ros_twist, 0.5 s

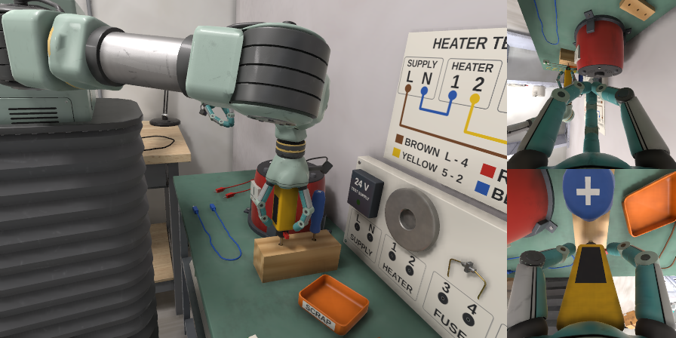R 465 -249 139, 0 0 -100, -59 -81 0, 54, tips 0 -35 146, 30 17 147, -30 17 147. L 476 155 268, 25 -72 -64, 71 59 -39, 0, tips 0 8 147, 6 -4 147, -7 -4 148. Base. Camera 149 -770 481, 39 85 -35, 92 -40 5

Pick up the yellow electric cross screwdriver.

right_twist: {linear: {x: 0.000, y: 0.000, z: 0.000}, angular: {x: 0.00, y: 0.00, z: 0.00}}
right_gripper: {position: 0.043}
right_thumb: {thumb_x: 0.000, thumb_y: 0.004, thumb_z: 0.000}
right_index: {index_x: -0.009, index_y: -0.004, index_z: 0.001}
right_middle: {middle_x: 0.018, middle_y: -0.011, middle_z: 0.000}
left_twist: {linear: {x: 0.000, y: 0.000, z: 0.000}, angular: {x: 0.00, y: 0.00, z: 0.00}}
left_gripper: {position: 0.000}
left_thumb: {thumb_x: 0.000, thumb_y: 0.000, thumb_z: 0.000}
left_index: {index_x: 0.000, index_y: 0.000, index_z: 0.000}
left_middle: {middle_x: -0.002, middle_y: 0.000, middle_z: 0.001}
cmd_vel: {linear: {x: 0.000, y: 0.000}, angular: {z: 0.000}}
